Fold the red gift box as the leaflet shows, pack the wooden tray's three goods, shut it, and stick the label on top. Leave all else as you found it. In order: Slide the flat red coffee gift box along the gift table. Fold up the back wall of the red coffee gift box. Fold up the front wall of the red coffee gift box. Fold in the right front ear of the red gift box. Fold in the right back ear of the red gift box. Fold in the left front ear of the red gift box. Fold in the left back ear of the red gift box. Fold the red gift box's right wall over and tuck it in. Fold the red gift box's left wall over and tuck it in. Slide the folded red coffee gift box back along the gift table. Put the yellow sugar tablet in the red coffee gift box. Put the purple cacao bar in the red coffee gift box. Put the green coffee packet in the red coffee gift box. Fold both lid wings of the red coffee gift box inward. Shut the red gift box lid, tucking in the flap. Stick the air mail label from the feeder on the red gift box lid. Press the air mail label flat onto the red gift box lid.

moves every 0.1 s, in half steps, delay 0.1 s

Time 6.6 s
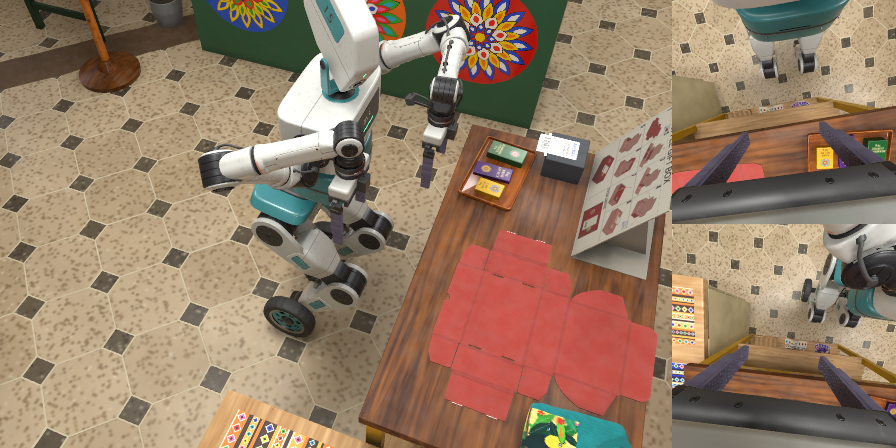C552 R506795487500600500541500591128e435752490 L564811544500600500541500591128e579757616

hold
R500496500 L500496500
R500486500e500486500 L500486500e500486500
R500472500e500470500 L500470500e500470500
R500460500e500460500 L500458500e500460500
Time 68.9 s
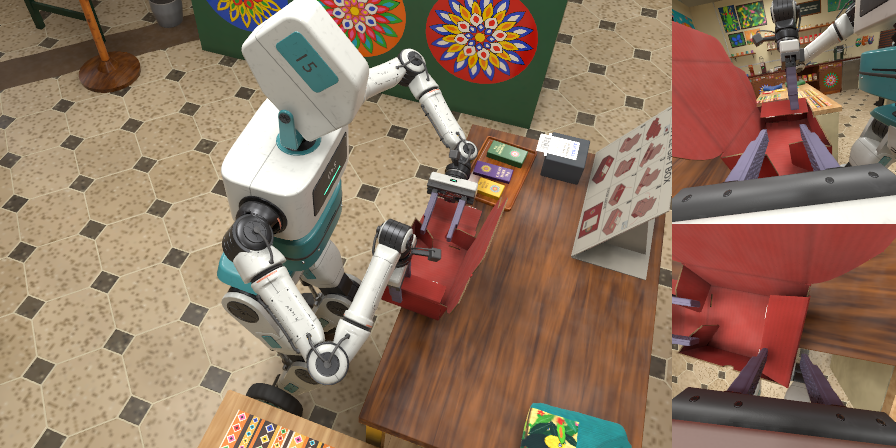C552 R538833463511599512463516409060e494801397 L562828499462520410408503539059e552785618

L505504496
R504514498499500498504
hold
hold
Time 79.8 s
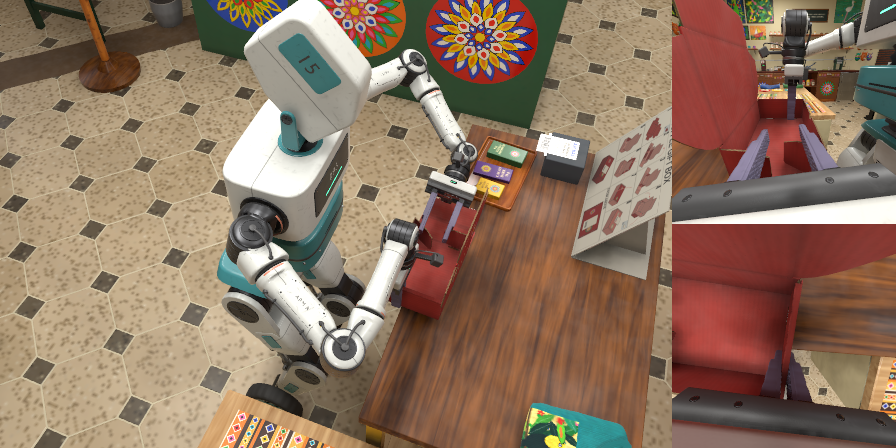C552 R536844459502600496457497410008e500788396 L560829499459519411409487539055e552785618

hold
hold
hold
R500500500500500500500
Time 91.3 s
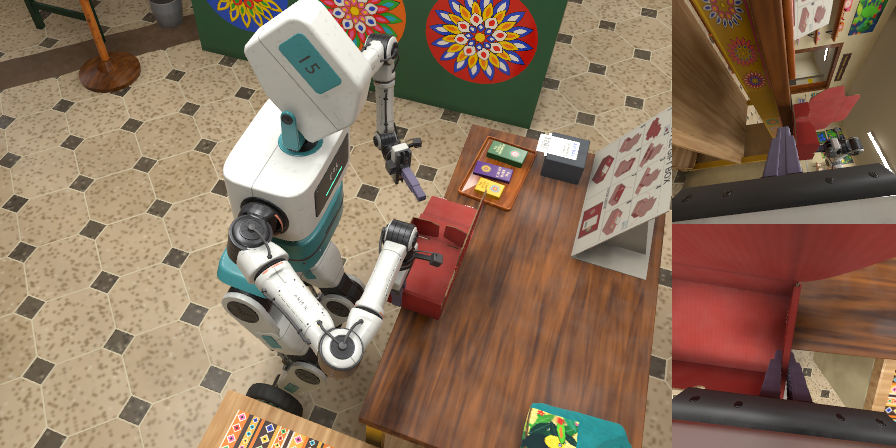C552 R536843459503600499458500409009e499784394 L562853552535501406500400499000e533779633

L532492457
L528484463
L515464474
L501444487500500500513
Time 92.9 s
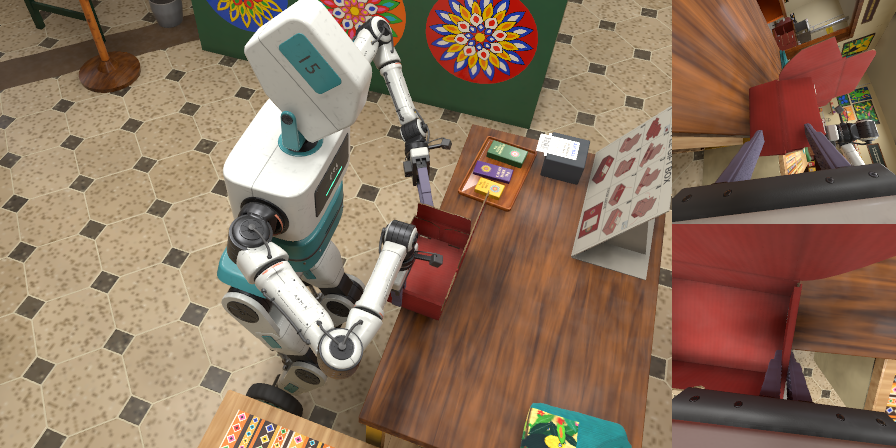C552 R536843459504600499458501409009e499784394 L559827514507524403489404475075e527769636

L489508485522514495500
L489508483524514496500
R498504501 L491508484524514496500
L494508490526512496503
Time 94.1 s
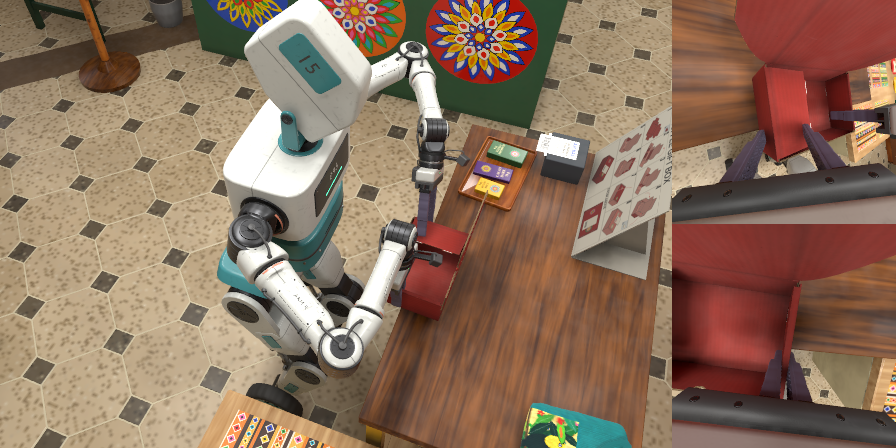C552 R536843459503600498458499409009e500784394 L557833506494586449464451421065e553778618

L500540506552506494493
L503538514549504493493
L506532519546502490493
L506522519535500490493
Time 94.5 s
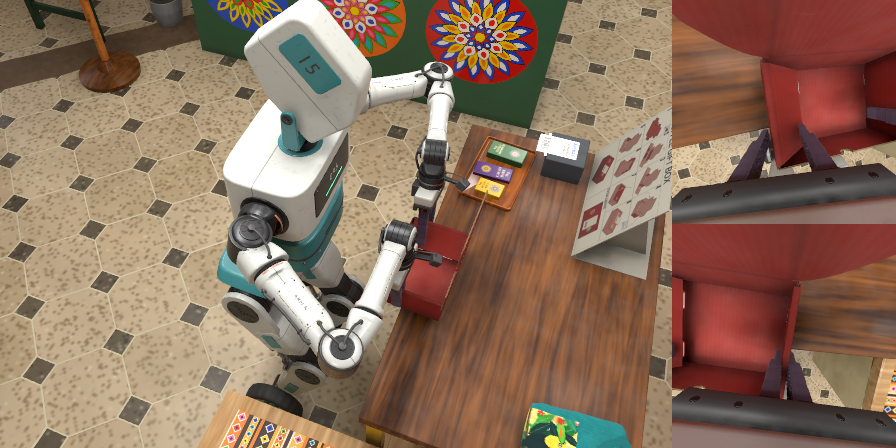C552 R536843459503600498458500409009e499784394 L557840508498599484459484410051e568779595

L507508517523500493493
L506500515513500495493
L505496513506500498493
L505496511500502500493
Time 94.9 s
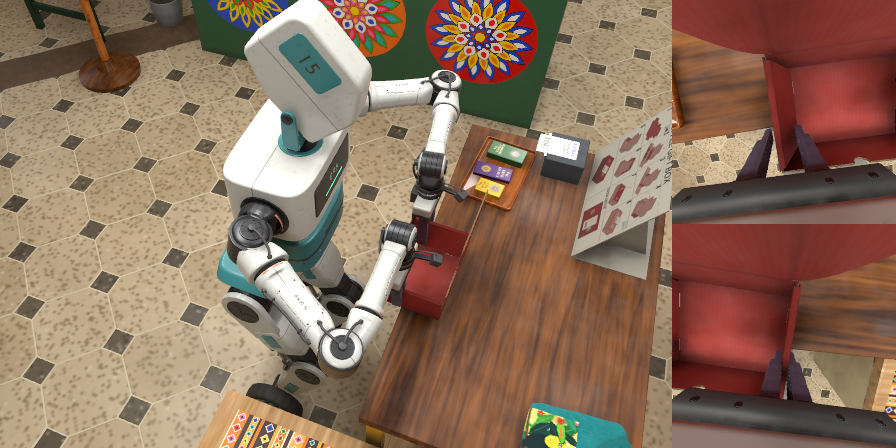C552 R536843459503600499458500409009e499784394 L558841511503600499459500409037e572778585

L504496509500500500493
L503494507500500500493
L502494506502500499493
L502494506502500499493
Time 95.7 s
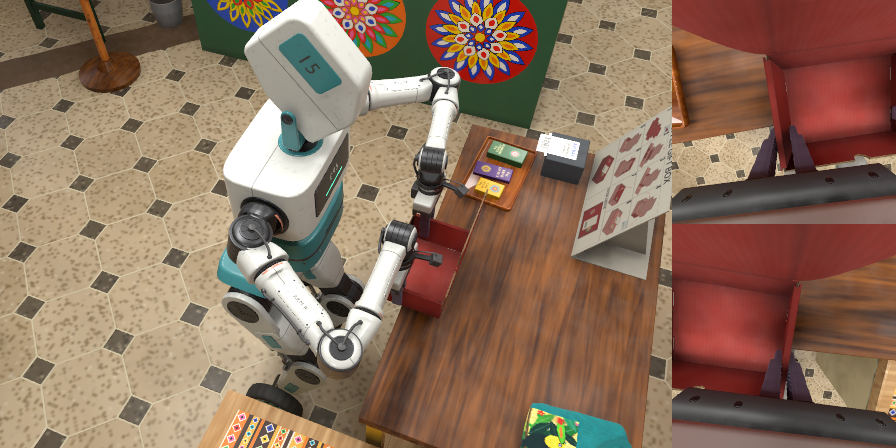C552 R536843460504600501458502409009e499785394 L559840512503600497458499409021e572777587

hold
L502500504502498499493
hold
L501500502502500499494
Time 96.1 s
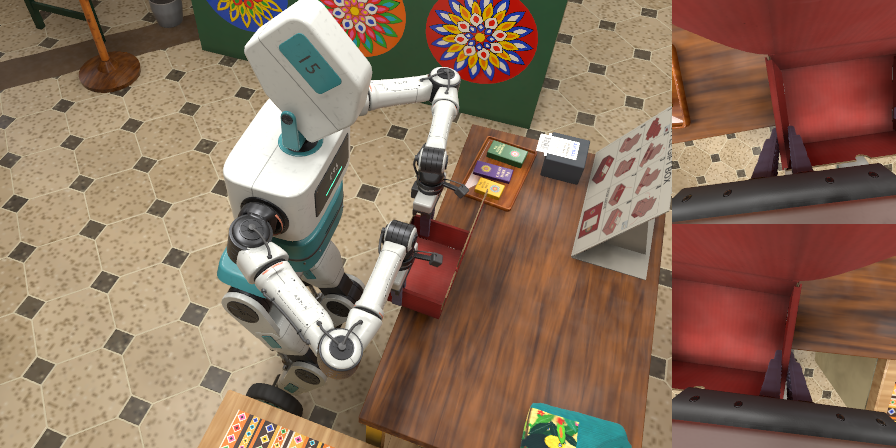C552 R536843460504600500458502409009e499785394 L559840512503600498459499409016e572777587

hold
L503500501502500499494
hold
L500498500500500500497
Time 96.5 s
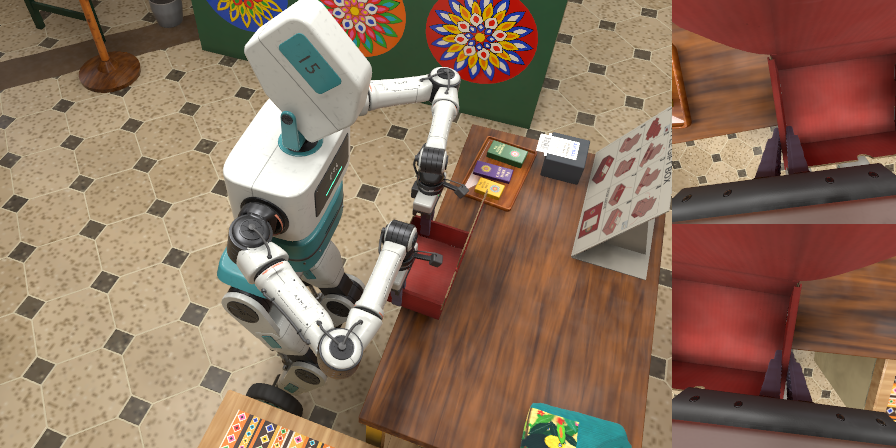C552 R536843460504600499458501409009e499784394 L559840512503600499458500409010e572777587

R500500500500500500500 L500498500
L500498500500498500497
L500498500500498500497
hold
R500500500500500500521 L500500500498500501497
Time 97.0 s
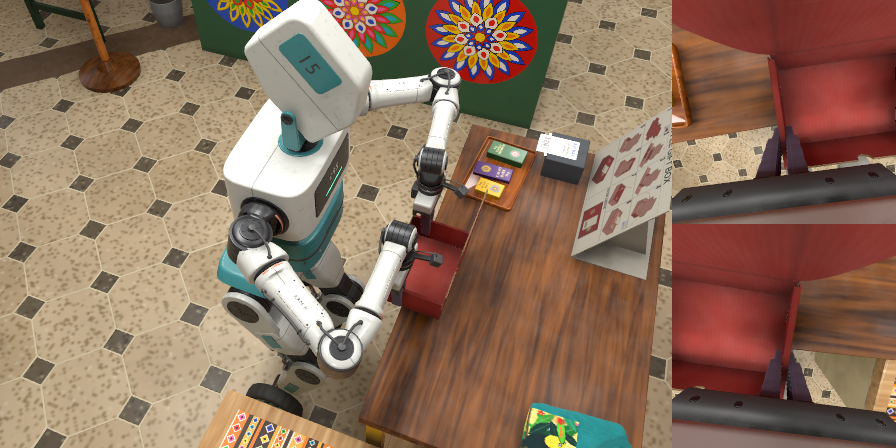C552 R536843460504600500458501409009e499784394 L559840512504600499459501409009e572777586

L500502500
R499498498498500501522 L499504498498500501497
R499476498 L499506498
R499452498498502501500 L500506500
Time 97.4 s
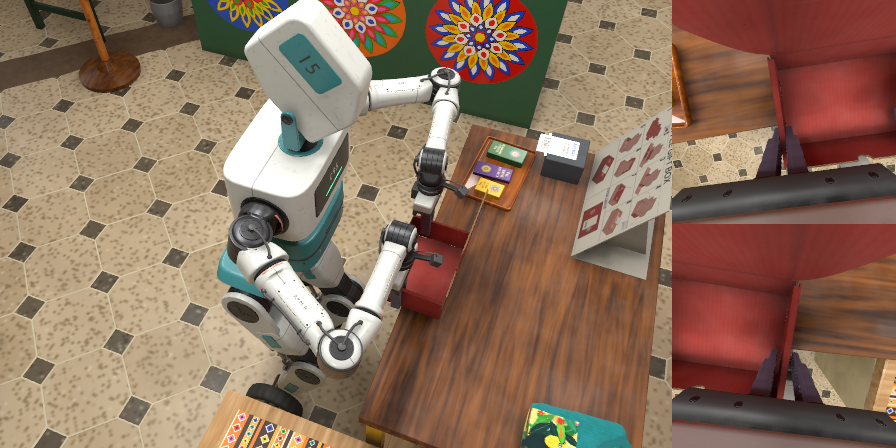C552 R536843459503600500458501409031e499784394 L559840512503600499458501409009e572777586

R499442498 L500504500
R500440500500500500503e509456501
R500440500e505436496 L500502500
R503444501502496499496e500440494
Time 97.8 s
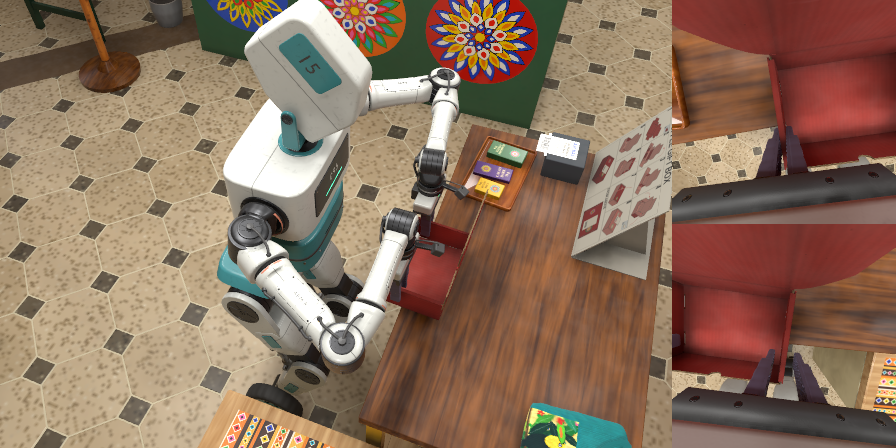C552 R536831459503600499457501410034e501777394 L559841512503600499458500409009e572777587

R518466517515476485500e477480481
R532490535531452470493
R536502541534444462493
R539500542532444457493
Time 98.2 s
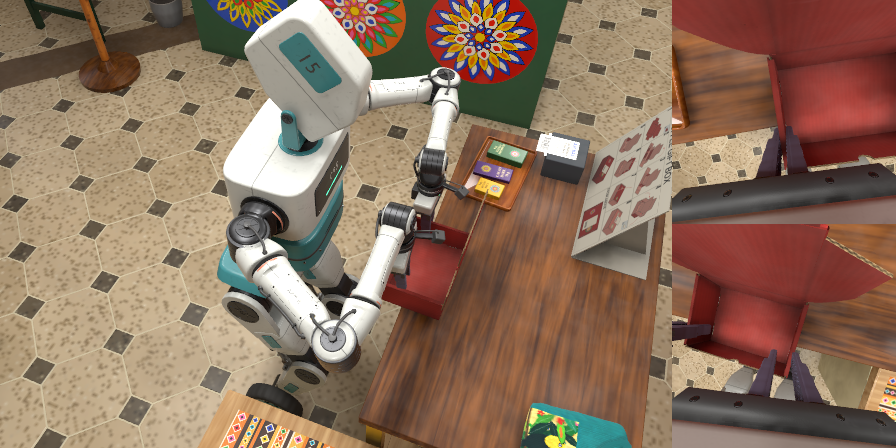C552 R540823463514598512476515404027e496772390 L559841512503600499458500409009e572777587

R539498542527446450493
R536496541524448447493
R536494541522450443494
R536492539520454438495
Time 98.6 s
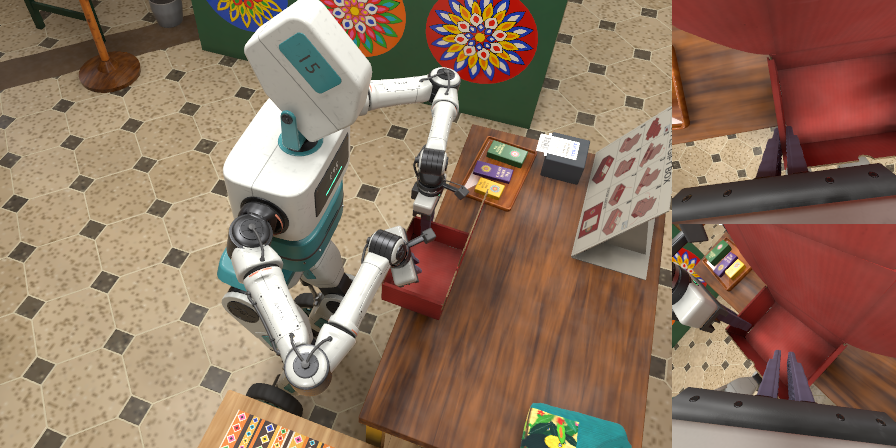C552 R548823472536583542526535410013e482782383 L559841512503600499458500409009e572777587

R535492537516460435497
R533492538515464431497
R533490538512468430500e463536500
R533490538511474433500e489524505
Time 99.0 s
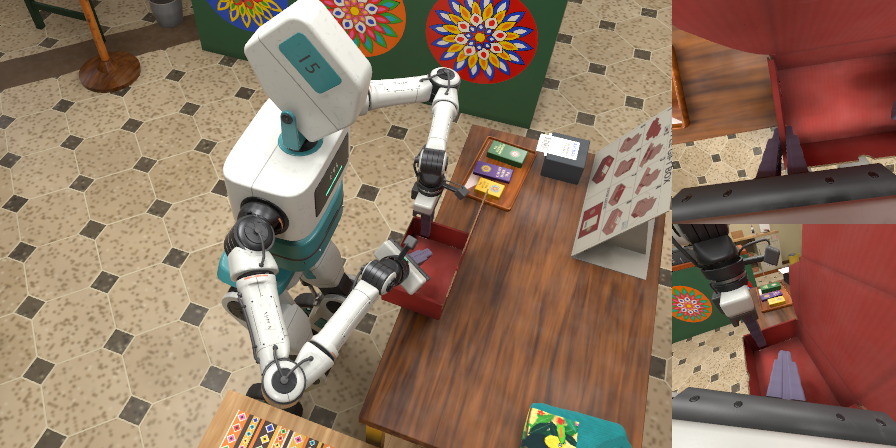C552 R556821481552554566567521429000e470792382 L559841512503600498458500409009e572777587

R533496549508486456500e522532517
R534504562504496483500e547550535
R533508571503500497500e552562548
R533508569504502498500e550560553
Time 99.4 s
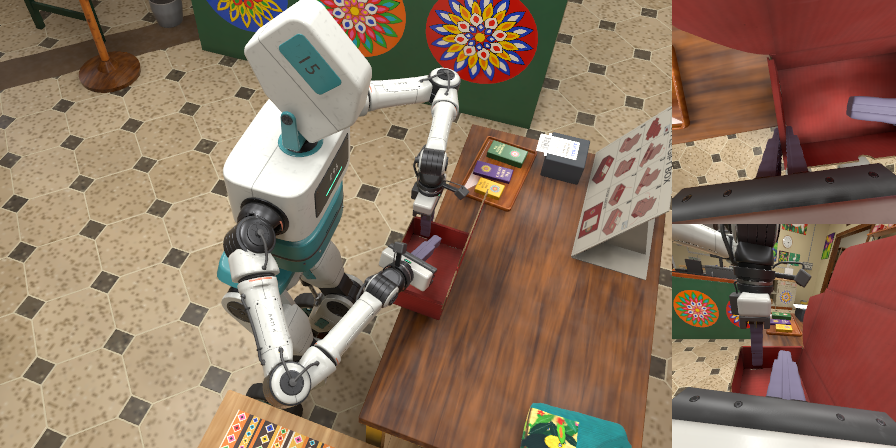C552 R563821492558532575579500439000e474801386 L559841512503600499458500409009e572777587

R529510559 L500504500
R522514549501500497500 L500506500
R513518527 L500508500
R503522507498500501500 L500512500
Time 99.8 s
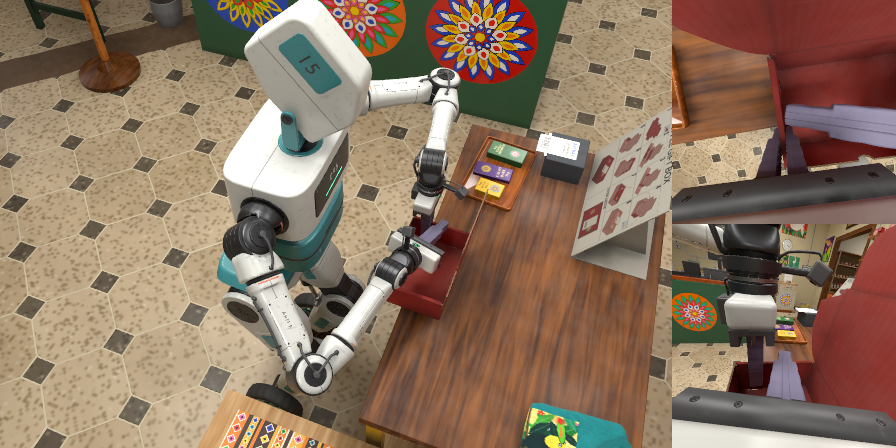C552 R569823506558529576579500439000e483812396 L559841512503600499458500409009e572777587

R500522500497500503500 L500514500
R502522499495500504500 L500516500
R502530499492502508500 L500518500
R502534499492502508500 L500520500
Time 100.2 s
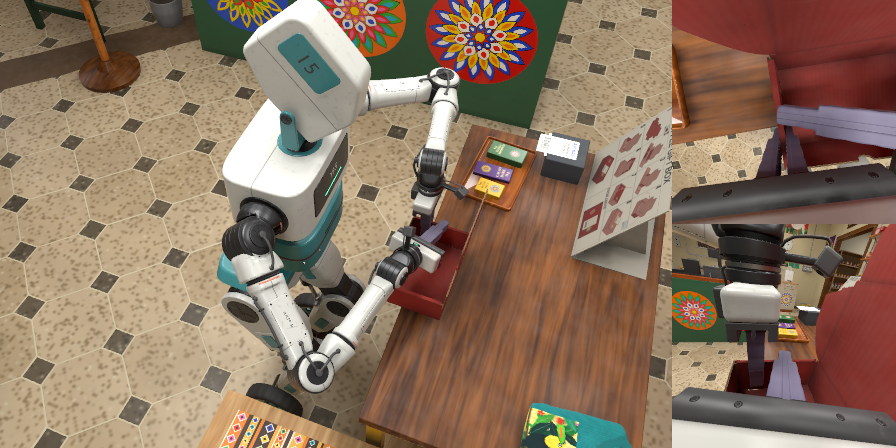C552 R569826507558530575579500439000e483813398 L559841512504600499458500409009e572778587

R502534499492500508500 L500520500500500500504
hold
hold
hold
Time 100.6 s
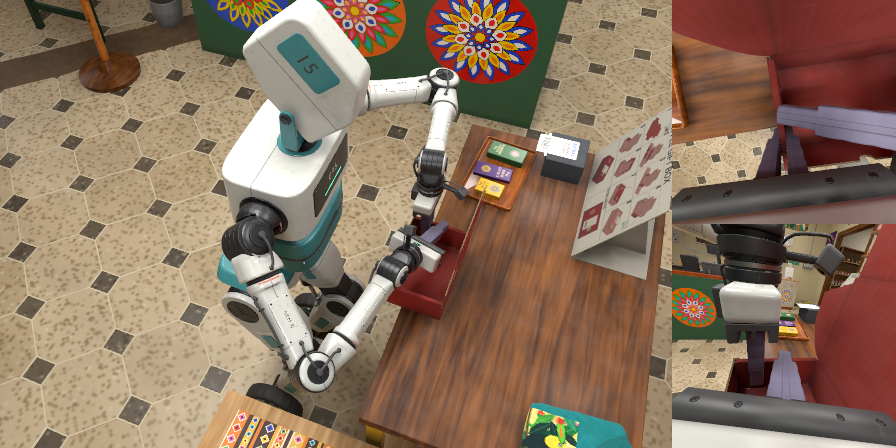C552 R570827507558532575579500439000e484813398 L559841512504600499459500409009e572778587

hold
hold
hold
R500504496499500503500 L500510500
R497482488502500499500 L500506500
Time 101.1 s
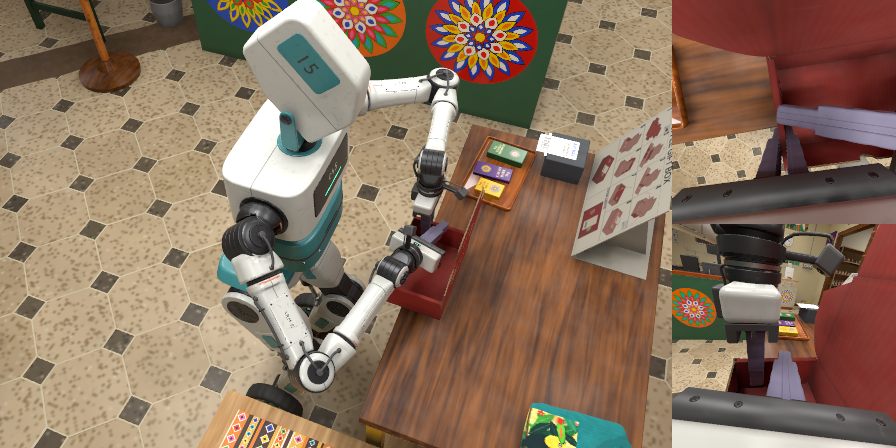C552 R570827507558532575579500439000e484813398 L559841512503600498459500409009e572778587

R484468461502500499500e477466464
R469462435e458438440
R460470413498500501500e439418430
R455476402497500503500 L504504498
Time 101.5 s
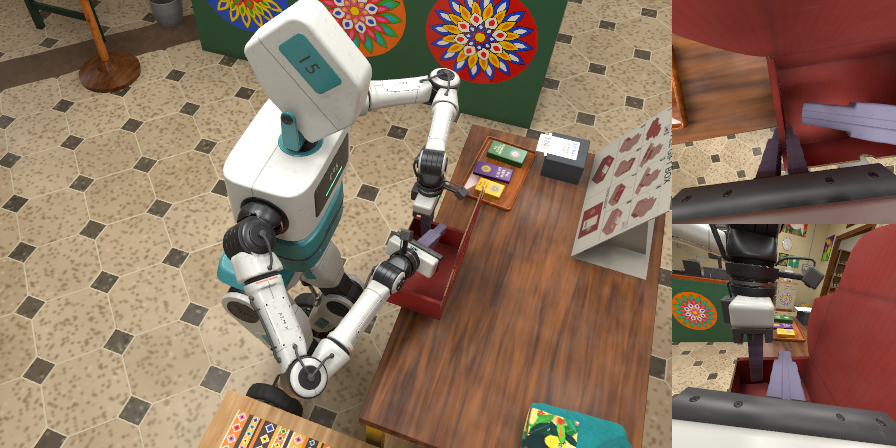C552 R566821499558531575579500439000e478806391 L559841512504600498459500409009e572778587

R454480398495500504500 L523502486
R453484396493500505500 L547498472
R453484396492500506500 L568498459500498500500
R457484401493500509510 L575498456500496500500
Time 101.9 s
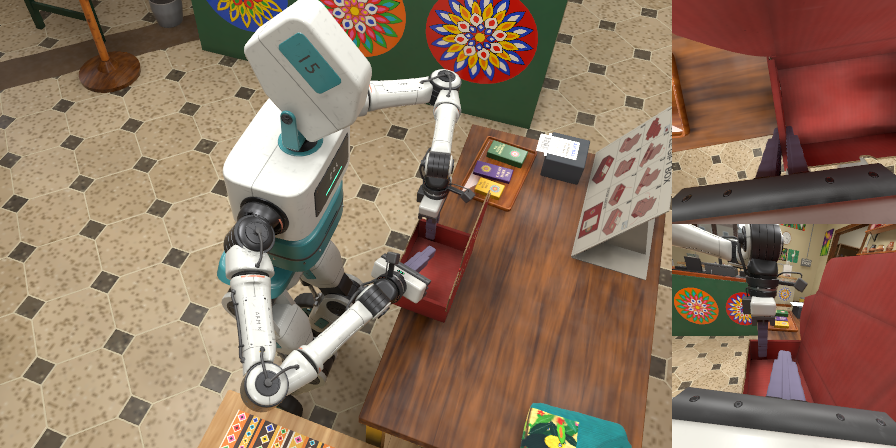C552 R556817476558535573578500438000e459788378 L564841509503600499458500409009e572778585

R480488415492510527500 L575498456
R506490426490522545533 L573500457
R520492427490532554500 L575500456499498498500
R520492423486540555525 L577500455
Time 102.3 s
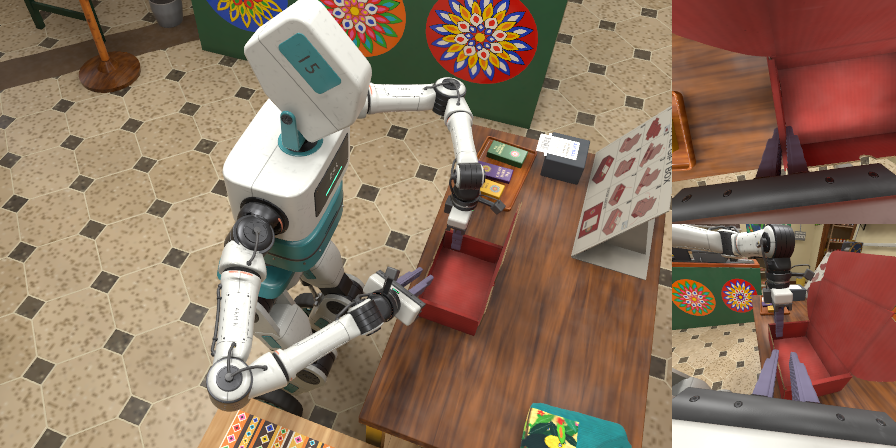C552 R551813457555551566572511431031e448779376 L580841500502600499460500408009e574777575

R519490421485544554500 L569502458
R519488421485548552516 L557504466
R517488420483550548500 L547506472498498496500
R515488422483552542500 L539508480
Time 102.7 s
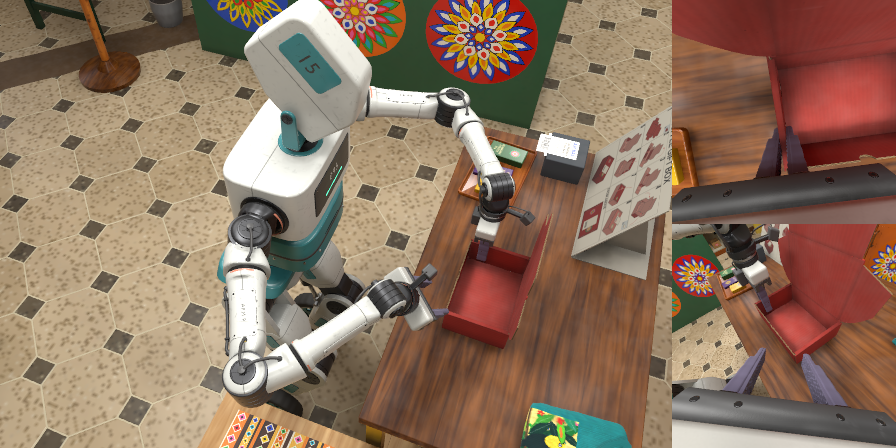C552 R555811439546578542537526411070e459772376 L595841491502600499461500408009e575777564

R509492449487536527500 L523506488
R503498481 L508506494
L502506499
hold
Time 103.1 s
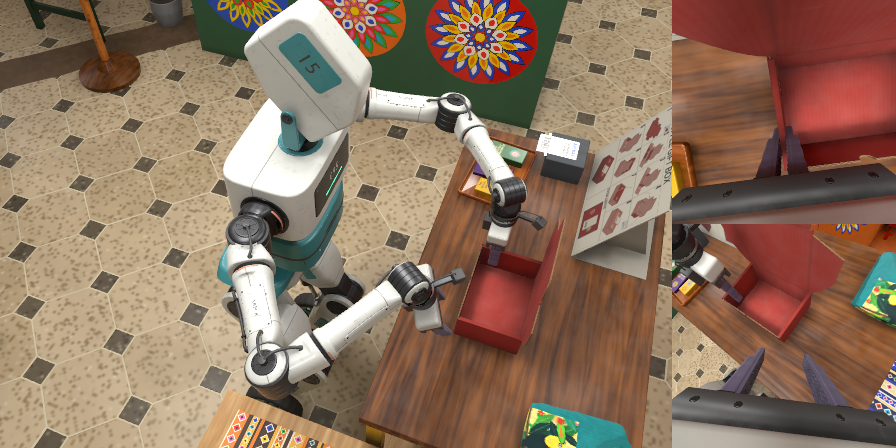C552 R557809428537590524508523403070e468768377 L601842488503600499461500408009e575776560

hold
hold
R508494466489524515500 L499506498500500500510
R515488431480548530500e560458519 L498506496500500500523
R518482419475558530500 L498506496e500500496
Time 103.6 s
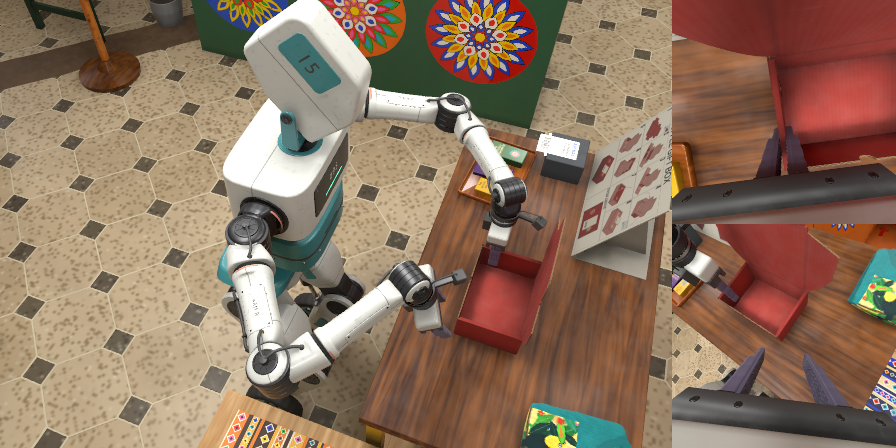C552 R558808425535592518500520402070e471767378 L601842488503600499461500408009e575776560

R514480423474556526500 Le500494496
R505486455483534516500 L499498498
L499496498
R501500497 L499468498
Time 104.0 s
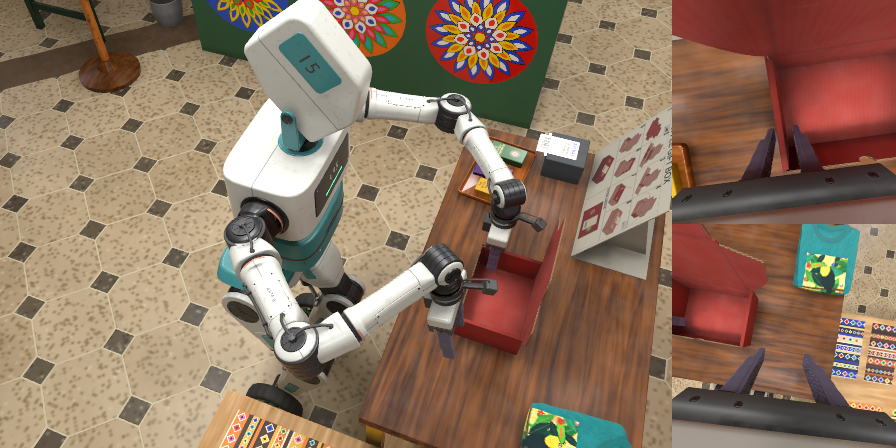C552 R561805411519598493463501407070e483758383 L601842487503600499461500408032e575776559

L500436500
L500424500
L493426503
L467430514
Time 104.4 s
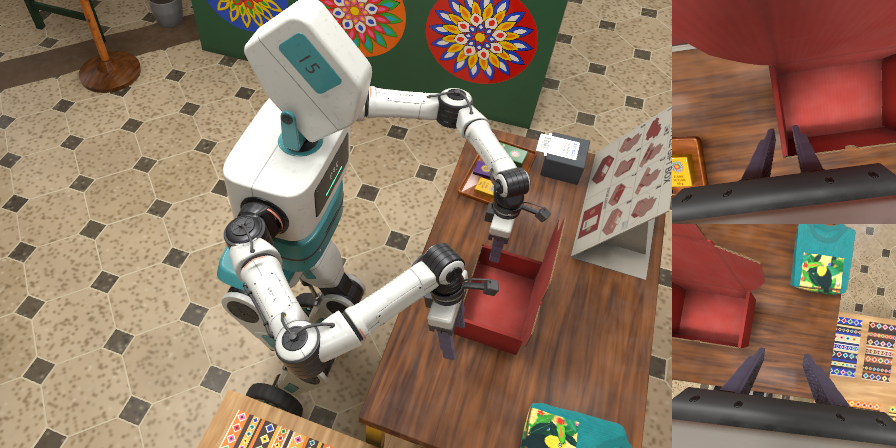C552 R561805410519598493462500407070e483758383 L601831487503600498461500408032e575771559

L445438529500500500508
L468458559498500496500
R500500500 L504476583498502494517
L524484596498504494500
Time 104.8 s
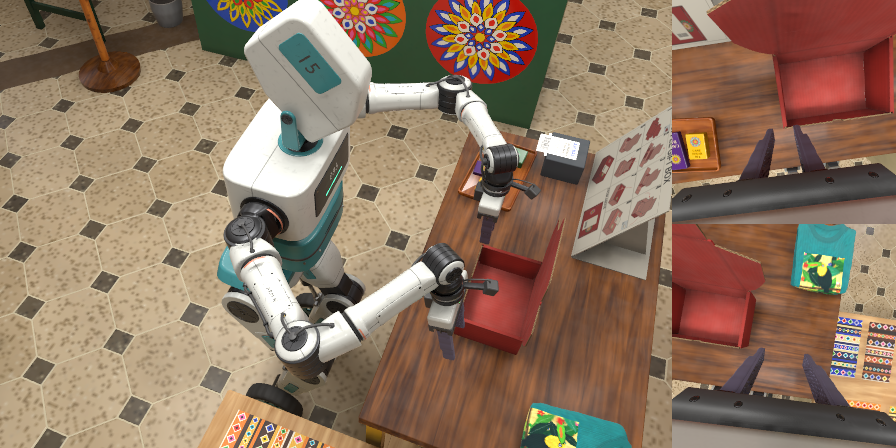C552 R561805410519598493462501407070e483758383 L593818494505600498461500408040e575766568

L532486597497504493508
L532486597496504491500
L532488597496506491509
L532488597497504493500
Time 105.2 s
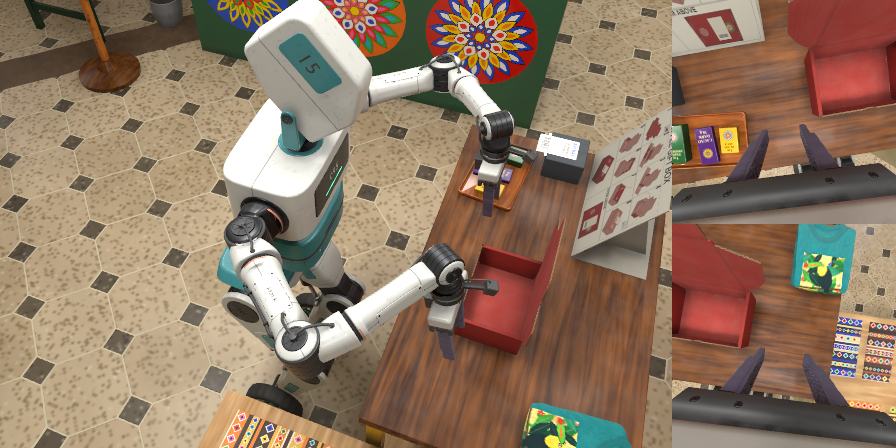C552 R561805410519598493462501407070e483758383 L599814515512599494458500409057e571766589

L532488597497504493508
L531486595496504491500
L531486595496504491509
L532486597497504493500
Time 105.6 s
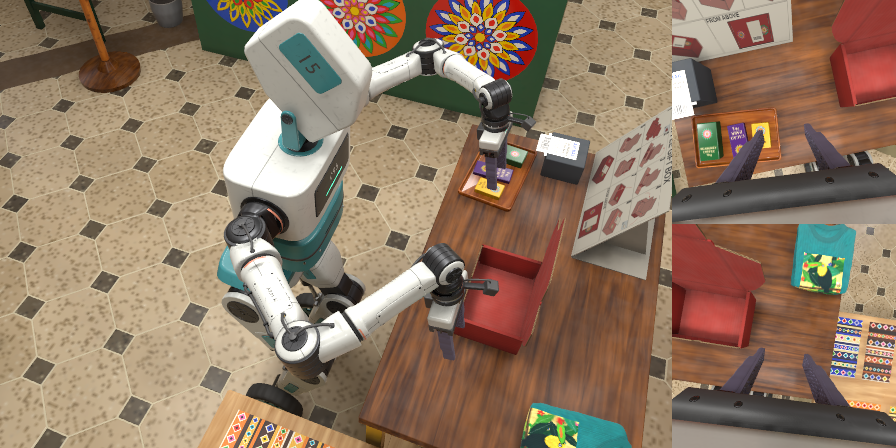C552 R561805410519598493462501407070e483758383 L606811537518598490455499411074e562767608

L532486597496504491508
L532486597496504491500
L532486597496504491509
L531486595496504491500
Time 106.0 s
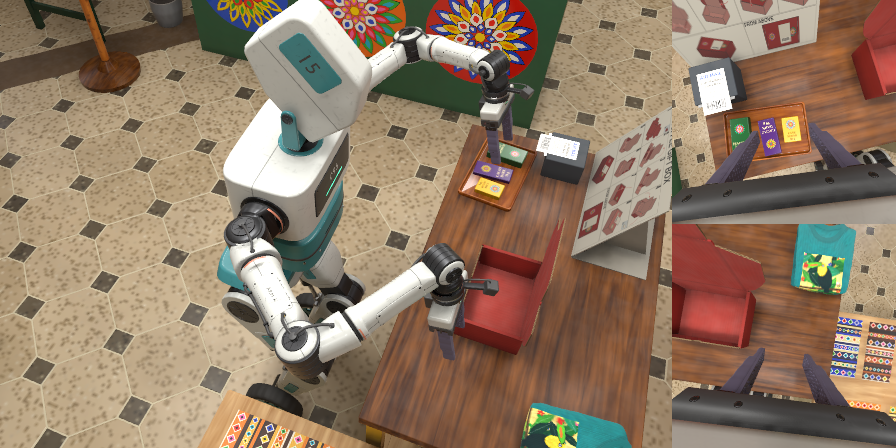C552 R561805410519598493462500407070e483758383 L613808559524596486452500412091e550767622

L530486587496504491500
L518492555
hold
hold
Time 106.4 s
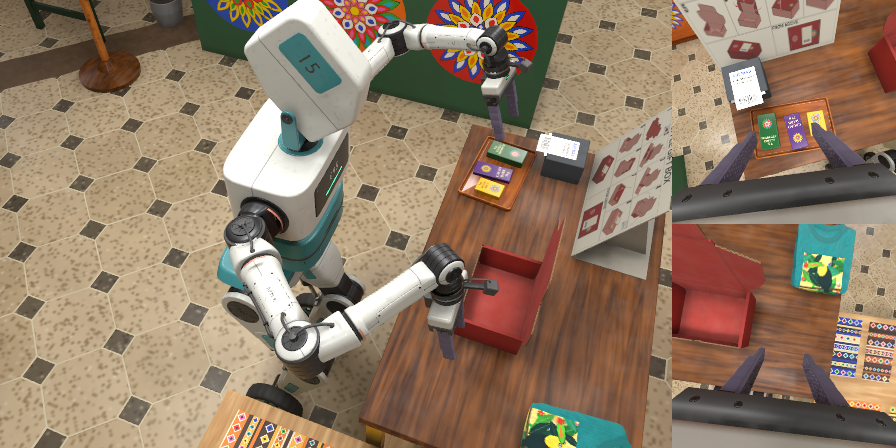C552 R561805410519598493462500407070e483758383 L619805576529594482449500414100e542767629

L499500498
hold
hold
hold
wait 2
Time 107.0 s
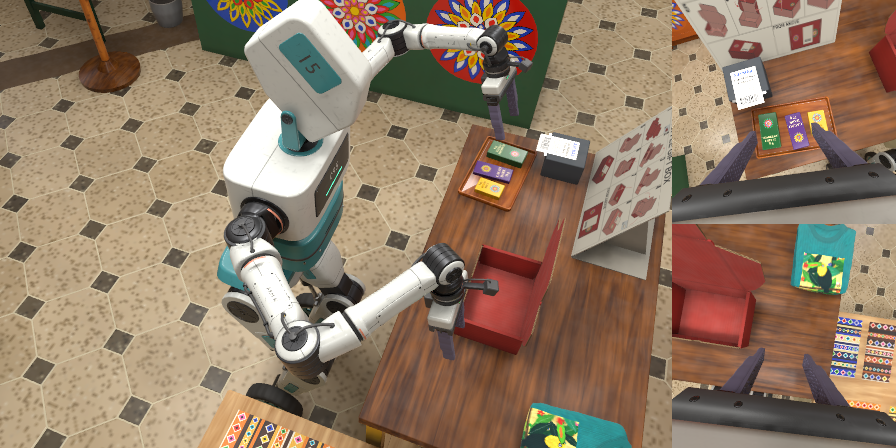C552 R561805410519598493462500407070e483758383 L619805576529594483449500414100e542767629

R498506501e503510501 L500504500e496502502
R498520501e502524499 L500518500e498514501
R500534500e500534500 L500534500e498528501
R500540500e500540500 L500542500e498538501
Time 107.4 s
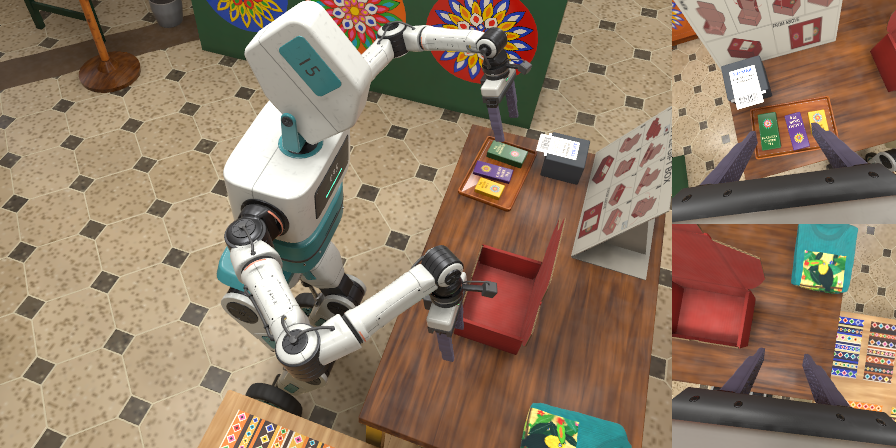C552 R560808410519598493462500407070e483760383 L619808576529594483449500414100e541769629

R500538500e501540502 L500536500e500544500
R500524500e501526502 L498524501e501528502
Le501510502
L500500500
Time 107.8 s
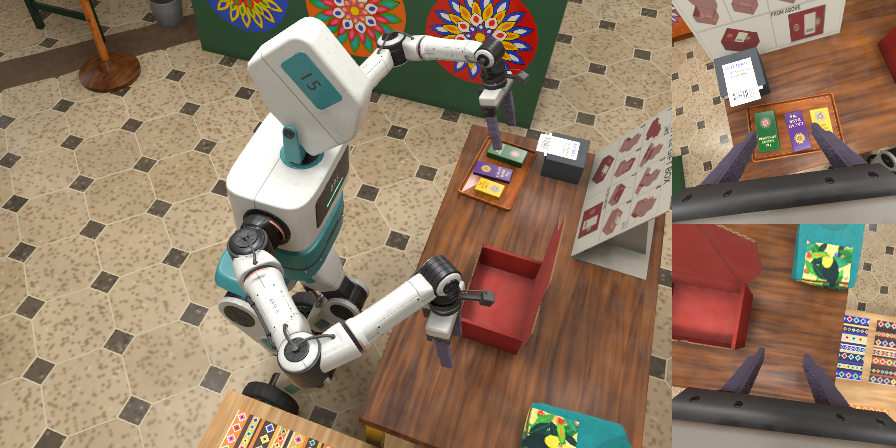C552 R561815410519598493462500407070e483768383 L619815576529594483449500414100e541776629

hold
hold
hold
L494510481500530500500
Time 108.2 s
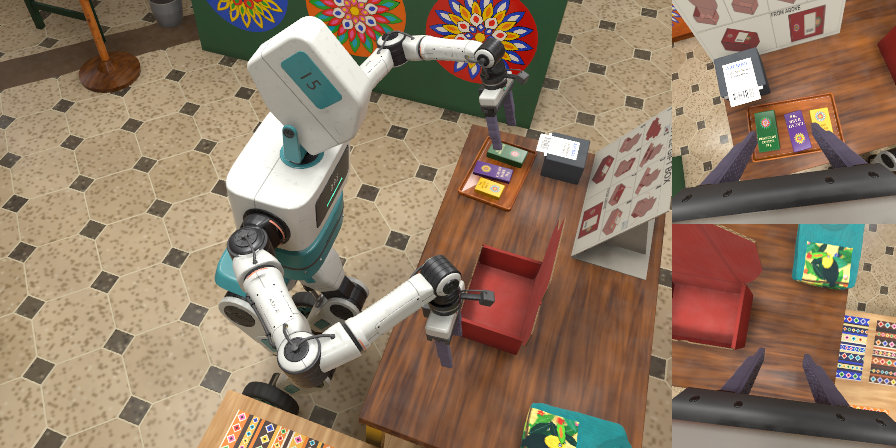C552 R561815410519598493462500407070e483768383 L619815576529594483449500414100e541776629

L487520464500562500500
L485524459500572500500
L485524459500572500500
L484522461500572500500
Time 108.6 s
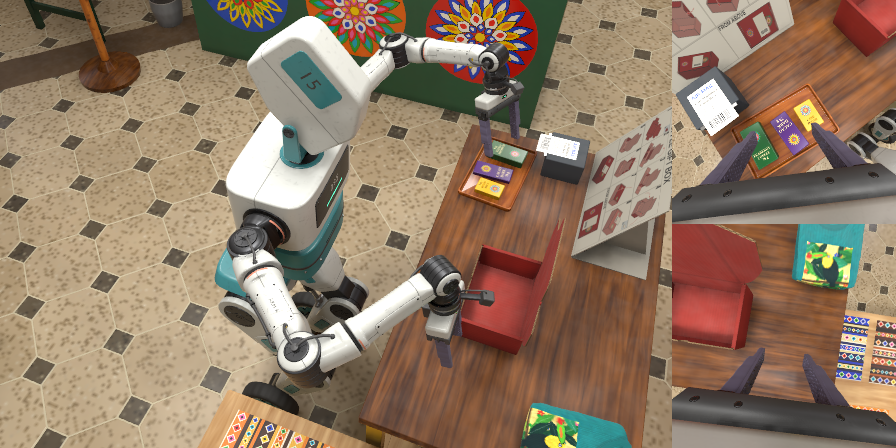C552 R560815410519598493462500407070e483768383 L616819569519594472417500444100e543777628

L485524463500570500500
L485524463498570501500
L482524462498572501500
L483522464500572500500
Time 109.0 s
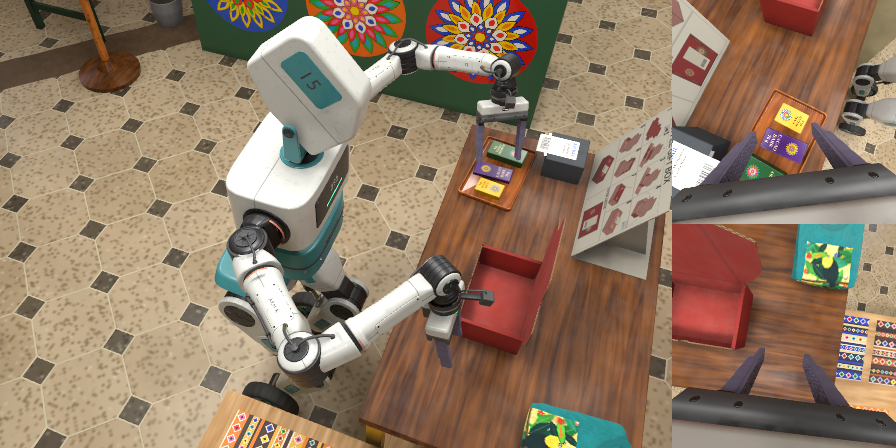C552 R560815410519598493462500407070e483768383 L613824561501594466400500495100e549779623

L484524467500570500500
L487534473499558498500
L490546480499542498500
R500500500 L494554492500522500500e509508490
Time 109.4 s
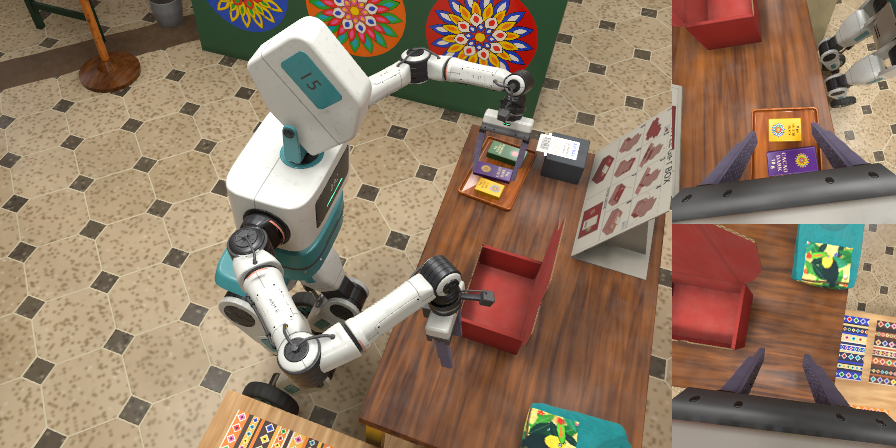C552 R561815410519598493462500407070e483768383 L610830554487594468408500538100e556781615

L499558498
L500550500
L501538502502498499497
L501520502
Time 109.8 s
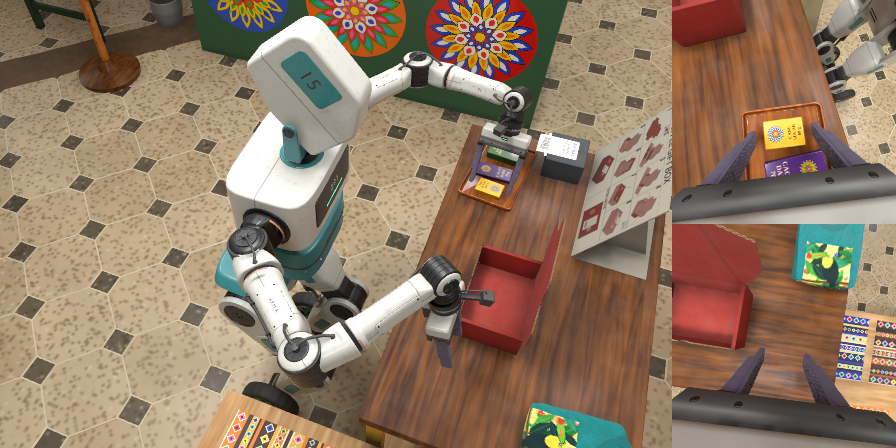C552 R561815410519598493462500407070e483768383 L609842553483594470412500547100e557784614

hold
hold
L500500500500500500497
hold
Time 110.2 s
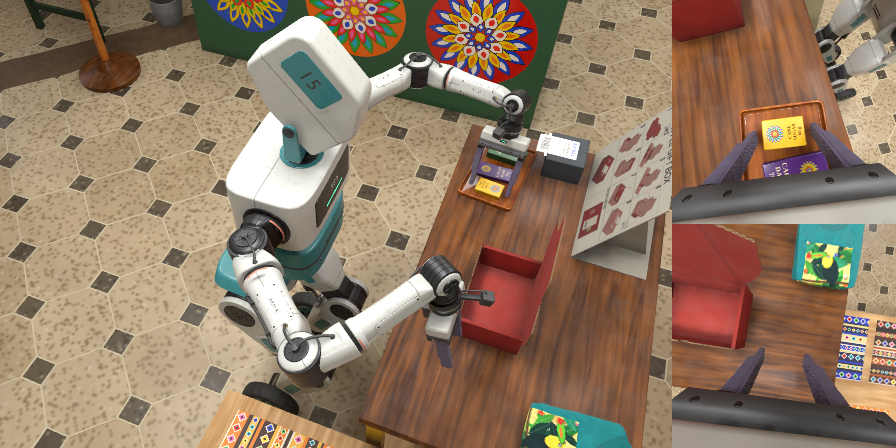C552 R561815410519598493462500407070e483768383 L609844553484594470412500547094e557784614

L500500500500500500497
hold
L500500500500500500497
hold
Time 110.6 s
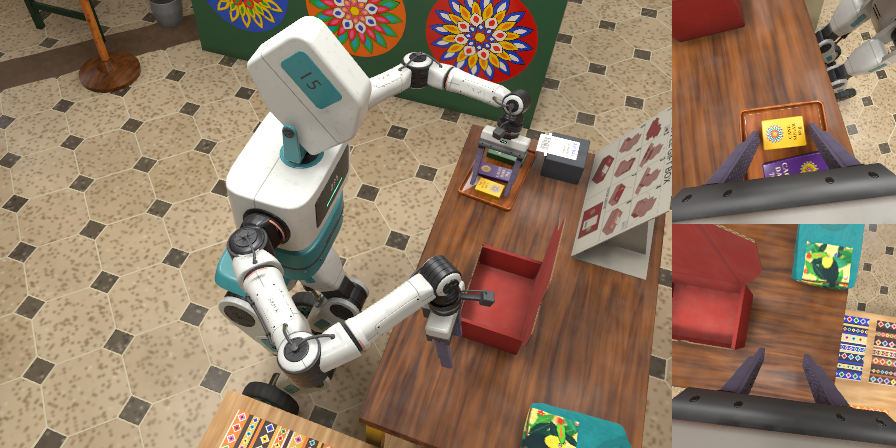C552 R561815410519598493462500407070e483768383 L609844553484594470412500547088e557784614

L500500500500500500497
hold
L500500500500500500497
hold
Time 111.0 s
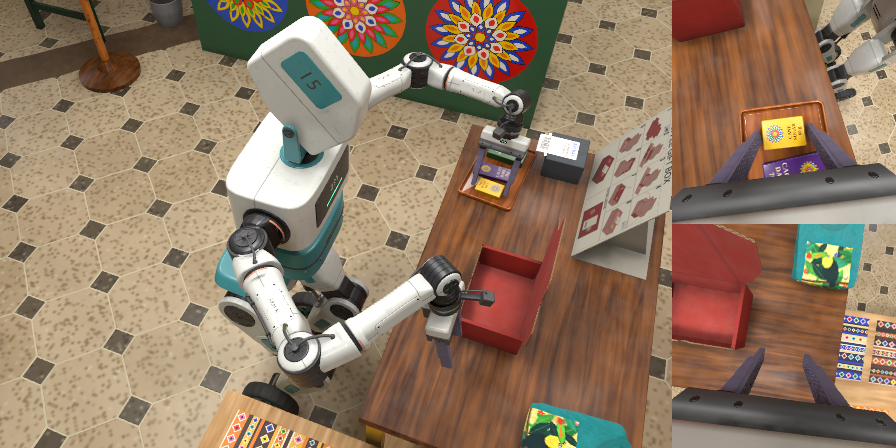C552 R561815410519598493462500407070e483768383 L609844553484594470412500547082e557784614

L500500500500500500497
hold
L500500500500500500497
hold
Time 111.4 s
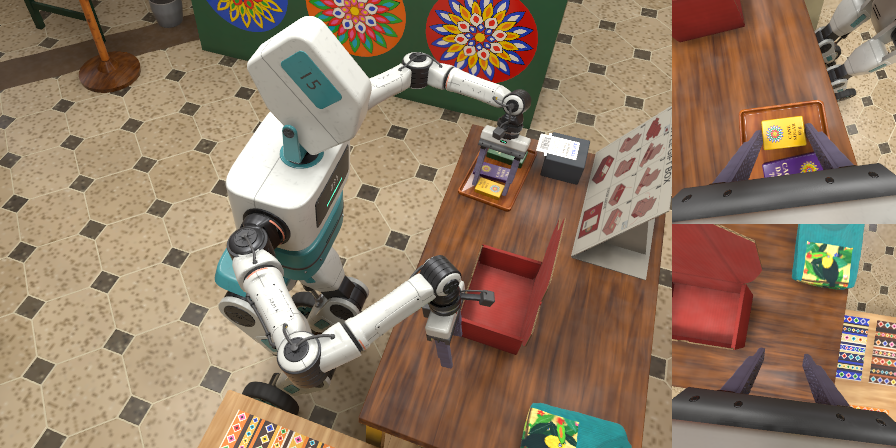C552 R561815410519598493462500407070e483768383 L609844553484594470412500547076e557784614

L500500500500500500497
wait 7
L499472492
L499444481500498500500
L496430458500492500500
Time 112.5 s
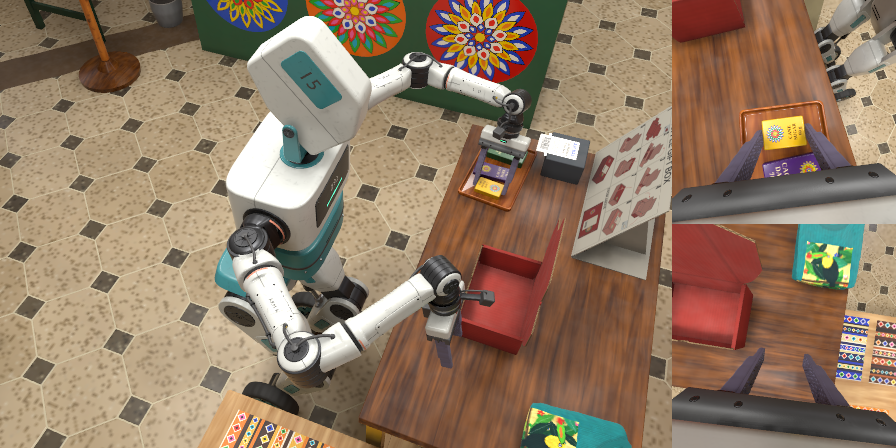C552 R561815410519598493462500407070e483768383 L609842553484594470412500547075e557784614

L492428438500486500500
L491440426500476500500
L492454419498462501500
L495472414498448501500
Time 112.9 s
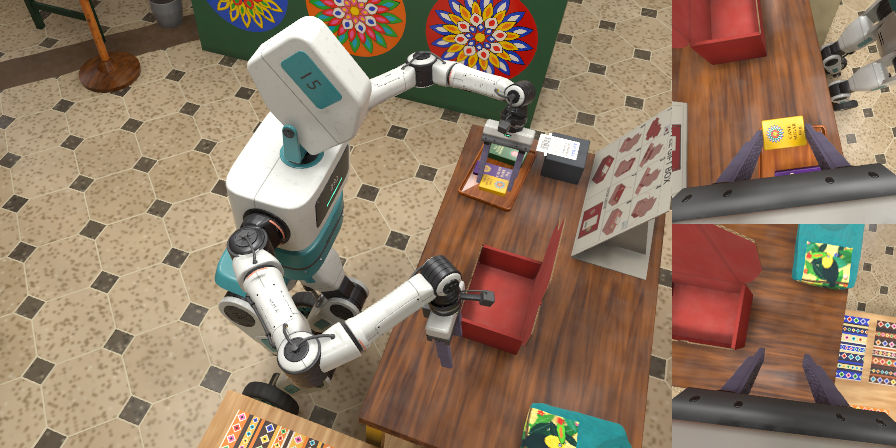C552 R561815410519598493462500407070e483768383 L608827540488594469407500536075e561780610

L496484411500436500500
Re500502500 L495490409500432500500e517486473
L493490410498430501500
L494488412498430501500
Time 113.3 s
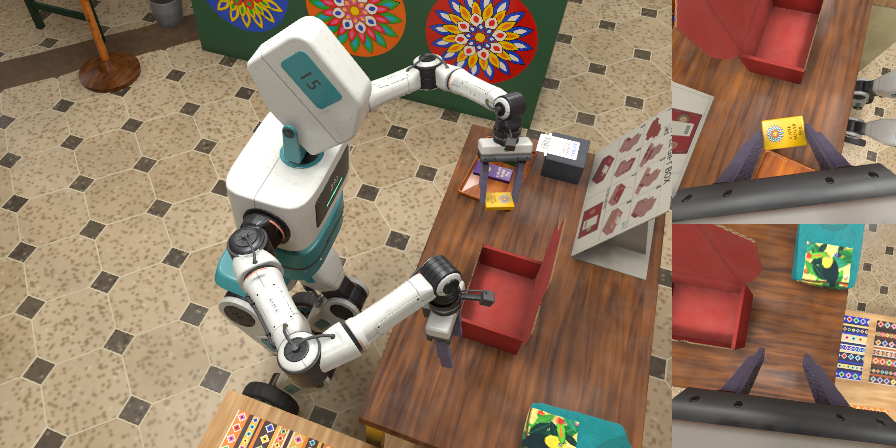C552 R561815410519598493462500407070e483768383 L607823521503594467400500492075e565778604

L495488414500430500500
L494488412499430498500
L494490412497434499500
L491496411498448501500
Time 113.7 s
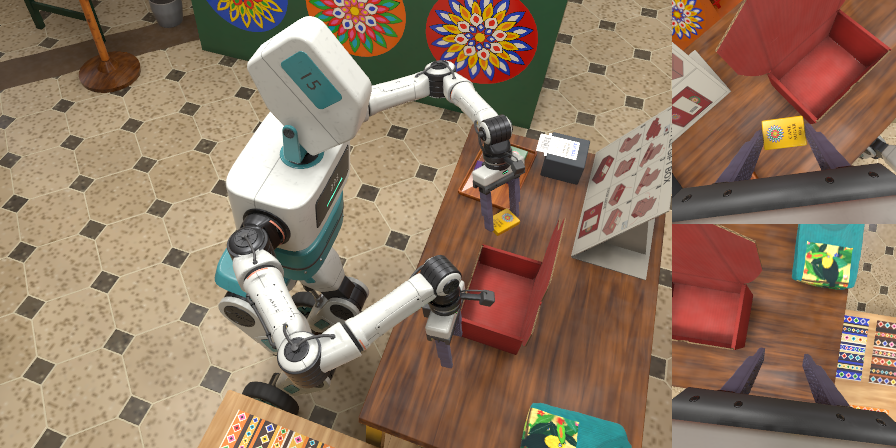C552 R561815410519598493462500407070e483768383 L605820501520594473419501442075e571774589

L490502407498464501500
L488504403500474500500
L487504401500478500500
L487504401497480499500
